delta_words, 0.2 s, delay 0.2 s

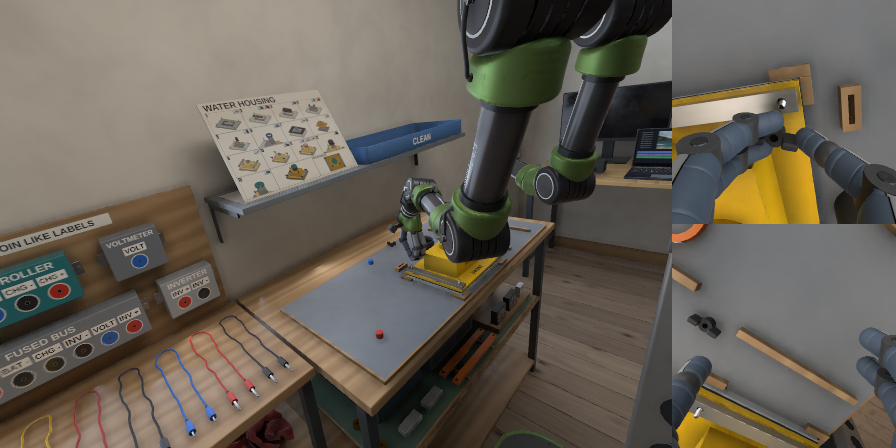R 468 481 1155, 0 100 0, 99 0 -15, 110, tips 0 -64 145, 12 63 147, -12 63 147. L 181 494 942, 3 100 -7, -44 7 89, 12, tips 0 17 145, 12 -9 147, -12 -15 147. Base. Camera 586, -5 35 94, 99 16 0

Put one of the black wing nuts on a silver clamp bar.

R right 0 open 1t500500500i500500500m500500500 L left 5 down 4 near 2 tipaway 0 close 11t500484494i500513494m500514495
